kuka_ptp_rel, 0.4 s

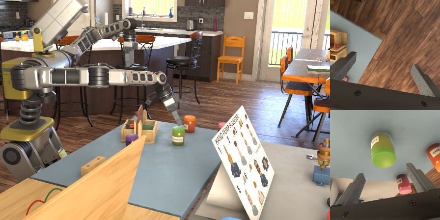R joints 93 1 -104 51 -96 60 -138, 646 8 120, 45 9 -89, -21 98 0, 83. L joints -18 108 41 105 113 -106 28, 350 390 305, 0 0 -100, 0 100 0, 110. Torso joints 400. Base. Camera 744 -1573 629, -9 95 -28, 99 11 2

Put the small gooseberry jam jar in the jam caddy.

R: PTP_REL {A1 -3.56, A2 -0.93, A3 -1.51, A4 -1.59, A5 -1.84, A6 -3.21, A7 0.77}
R: GRIP(73.3)
L: PTP_REL {A1 0.07, A2 -0.06, A3 0.01, A4 0.07, A5 -0.01, A6 -0.05, A7 0.04}
